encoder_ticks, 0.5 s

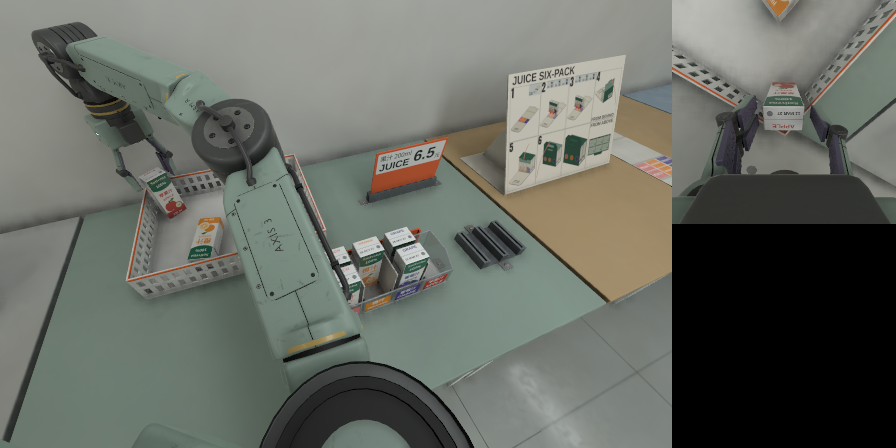R joints -33 110 -99 45 -70 98 8, 601 552 944, 0 -1 -100, -94 35 0, 68. Torso joints 595. Base. Head 15 48. Camera 232 20 1323, 65 17 -74, 26 -97 0
1675,3296,921,2562,1255,3163,2143,68,595,0,0,2048,2218,2593

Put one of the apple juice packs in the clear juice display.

1678,3296,922,2567,1255,3161,2146,43,595,0,0,2048,2217,2591
